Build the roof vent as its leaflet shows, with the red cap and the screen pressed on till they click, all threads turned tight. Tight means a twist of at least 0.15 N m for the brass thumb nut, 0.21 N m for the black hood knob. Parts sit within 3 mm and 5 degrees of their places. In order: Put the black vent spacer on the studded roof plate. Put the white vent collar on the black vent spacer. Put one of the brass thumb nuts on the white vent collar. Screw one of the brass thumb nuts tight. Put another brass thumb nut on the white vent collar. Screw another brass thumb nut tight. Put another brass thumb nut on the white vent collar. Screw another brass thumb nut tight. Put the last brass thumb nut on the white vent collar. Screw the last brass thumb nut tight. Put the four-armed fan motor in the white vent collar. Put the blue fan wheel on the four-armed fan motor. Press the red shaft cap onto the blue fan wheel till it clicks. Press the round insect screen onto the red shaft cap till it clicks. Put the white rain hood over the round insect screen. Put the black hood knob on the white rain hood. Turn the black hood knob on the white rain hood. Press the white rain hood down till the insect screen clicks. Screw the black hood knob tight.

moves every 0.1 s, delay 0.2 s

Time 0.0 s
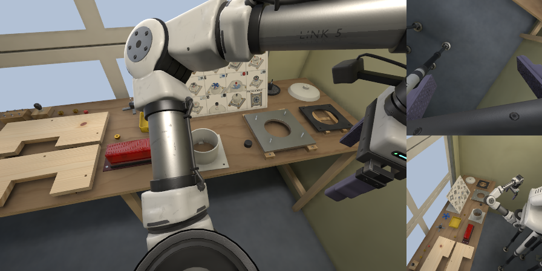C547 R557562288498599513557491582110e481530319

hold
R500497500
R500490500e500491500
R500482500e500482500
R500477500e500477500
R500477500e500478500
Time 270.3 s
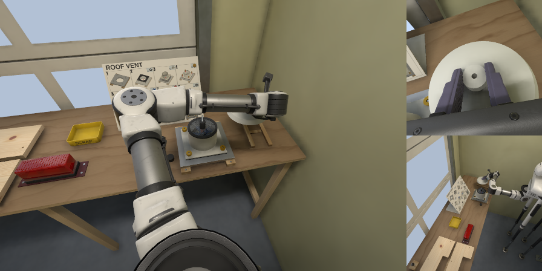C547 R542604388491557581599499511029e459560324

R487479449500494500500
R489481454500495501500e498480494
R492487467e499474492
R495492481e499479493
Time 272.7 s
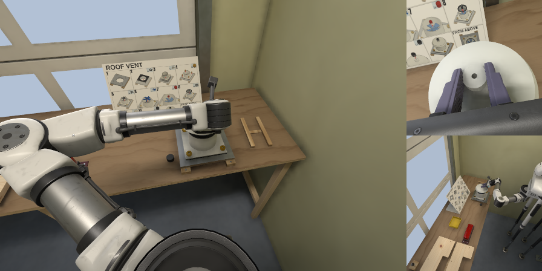C547 R496600373483557580598499522029e424558292

hold
R500500500
R500502500
R500503500
R500504500
R500505500
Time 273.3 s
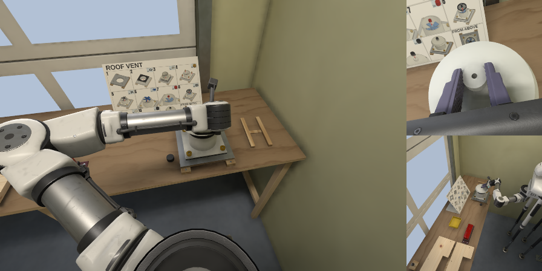C547 R496601373483557580598499522029e424558293

R500505499
R500505499
R499506499
R499505500
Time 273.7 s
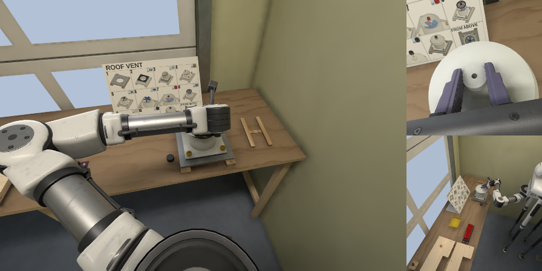C547 R496603373483557580598499522029e423560293

R499505499
R500505499
R500506499
R499505499
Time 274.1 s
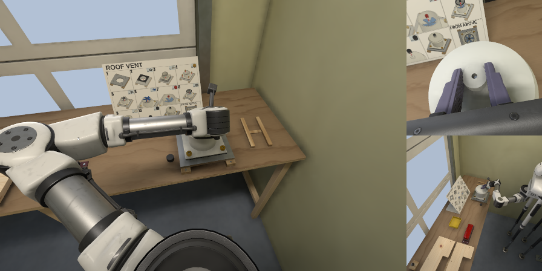C547 R496605374483557580598499521029e423561293

R499505499
R499505499
R500505499
R500505499
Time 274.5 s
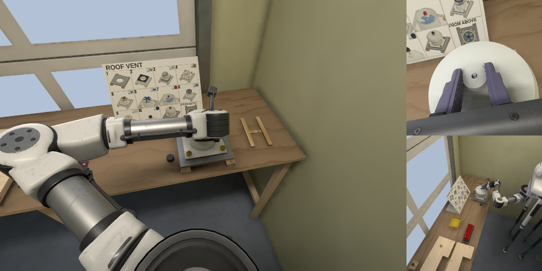C547 R496607374483557580598499521029e423562293

R500505499
R499504499
hold
R500500500
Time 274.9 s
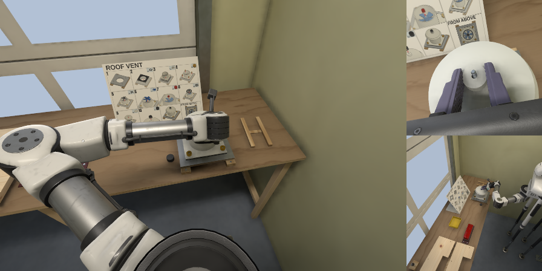C547 R496609374483557580598499522029e424563294

hold
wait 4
R500500499500500500515
hold
hold
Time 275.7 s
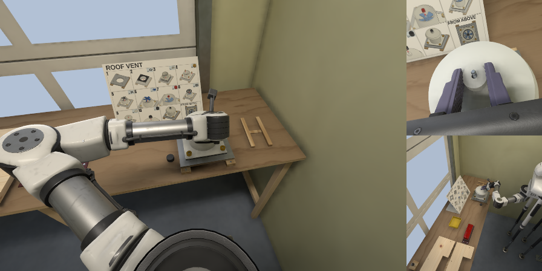C547 R497609374483557580598499522029e424563294

hold
hold
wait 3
R499481500499500499500
R495464498498498496510
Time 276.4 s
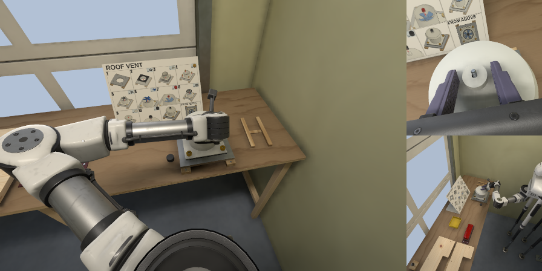C547 R497609373483557580598499522044e424563294

R483465492494490487500
R469478485490483478500
R459490481488479474500
R456498479487477474500
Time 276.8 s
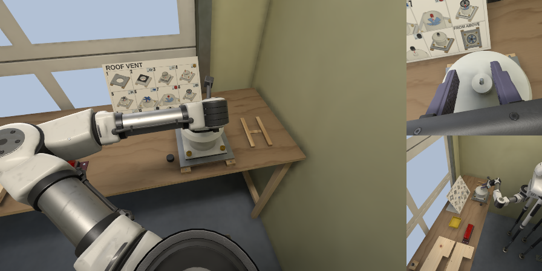C547 R492597371483564575594488531044e419561286

R459505479487475476500
R465510481487474478500
R471516484486473480500e495512487
R477521486485472482500e497510493
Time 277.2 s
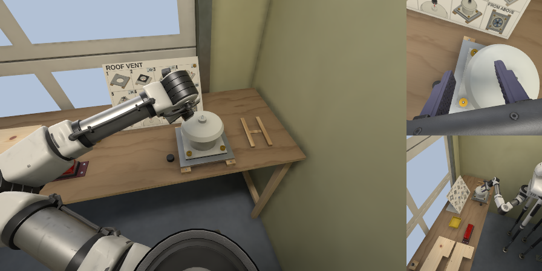C547 R474597362488582556569466564054e412570273

R483527488485471484500e499512499
R488534491484470485500e501516505
R493541493484469487500e503517509
R497548494484469490500
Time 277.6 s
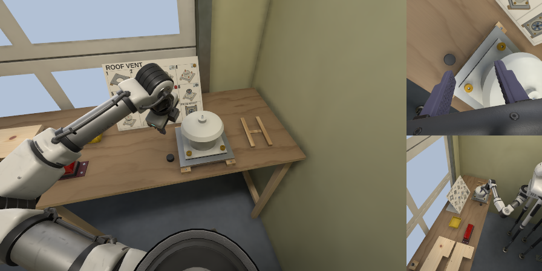C547 R465606356493594533526469592054e412575272

R500553495484469492500
R501555496484471494500
R501546497489480496500e505519508
R501532498495490499500e503514503
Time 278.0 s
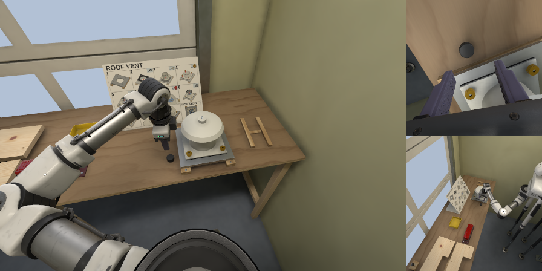C547 R464628354498600508479492597054e414586277

R500516499e501507500
R500505500500499500500
hold
hold
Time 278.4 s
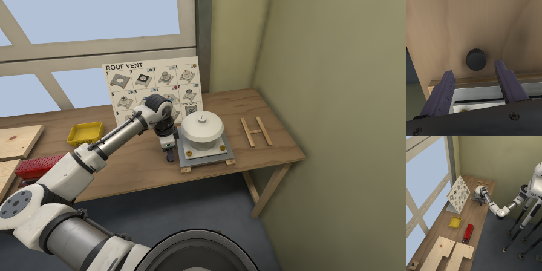C547 R464639353500600500465500594054e415589278

R499510501
R499519502
R499522502
R499517501
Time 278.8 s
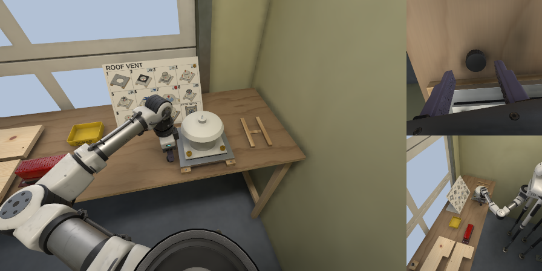C547 R464642353500600501465500594054e415592278

R500510500
hold
hold
R500500500500500500460
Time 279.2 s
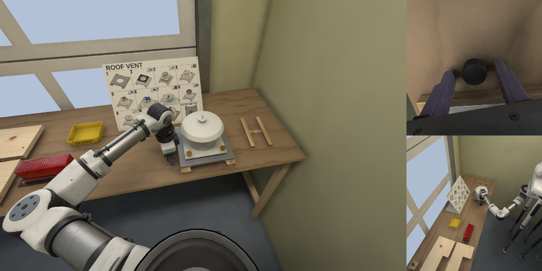C547 R464648354500600501465500594054e416594278

R500500500500500500460
R500500500500500500460
R500500500500500500460
R500500500500500500462
hold
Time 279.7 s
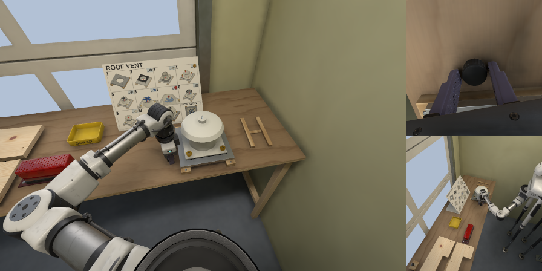C547 R464648354500600501465500594031e416594277

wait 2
R500483500500498500500
R500466500500493500500e498483503
R500451500500485500500e498475505
R499444500500477500500e498468505
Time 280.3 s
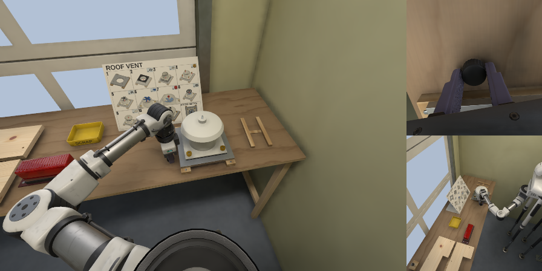C547 R464644354500600501463499593031e415591278

R500440501499471500500e498453505
R501439501499468500500
R505440504500464500500e505445505
R511444509500461499500e510442507
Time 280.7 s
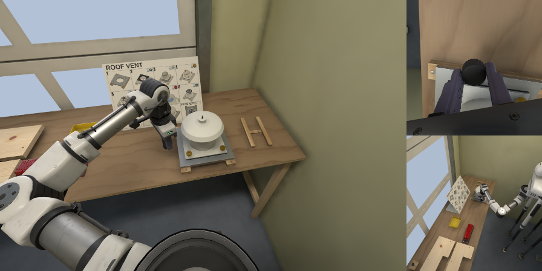C547 R464620354500600500433499574031e415574280

R522450516500458500500e518451519
R532459523500458500500e525465530
R540469529500461500500e530473536
R544479532500463500500e535477538
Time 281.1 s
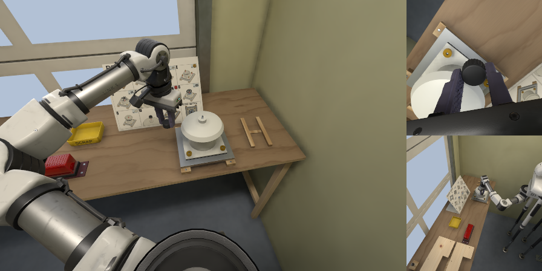C547 R471597359500600500403499525031e422554288

R546491532500464500500e536486538
R543502530501465500500e533498536
R528514521501475500500e520507524
R512522510500486499500e507509511
